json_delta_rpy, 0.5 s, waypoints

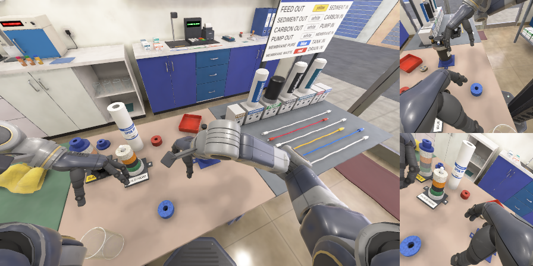R 358 61 1091, -9 16 -98, 85 52 1, 83, tips 15 -2 125, 23 96 125, 6 96 125, -10 40 66, -21 39 60. L 262 274 1103, -45 -23 -86, -57 82 8, 96, tips 15 9 124, 24 -103 125, 7 -102 125, -10 -40 66, -22 -39 60. Base. Head 0 46. Camera 114 2 1492, 70 0 -72, 0 -100 0

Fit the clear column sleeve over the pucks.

{"right": {"position": {"x": 0.2, "y": 0.0, "z": -0.2}, "grip": 0.87, "thumb": {"thumb_x": 0.1, "thumb_y": 0.1, "thumb_z": 0.0}, "index": {"index_x": -0.1, "index_y": 0.0, "index_z": 0.0}, "middle": {"middle_x": 0.0, "middle_y": 0.2, "middle_z": 0.0}, "ring": {"ring_x": 0.0, "ring_y": 0.0, "ring_z": 0.2}, "little": {"little_x": 0.4, "little_y": 0.0, "little_z": -0.6}}, "left": {"position": {"x": -78.7, "y": 21.5, "z": -35.3}, "rotation": {"roll": -5.0, "pitch": 1.7, "yaw": -32.7}, "thumb": {"thumb_x": 0.1, "thumb_y": 0.0, "thumb_z": -0.6}, "index": {"index_x": -0.3, "index_y": 0.5, "index_z": 0.0}, "middle": {"middle_x": -0.1, "middle_y": -0.2, "middle_z": 0.0}, "ring": {"ring_x": 0.0, "ring_y": 0.1, "ring_z": 0.0}, "little": {"little_x": 0.2, "little_y": 0.0, "little_z": 0.0}}, "base": {"forward": 0.0, "left": -0.1, "turn_left": 0.0}}
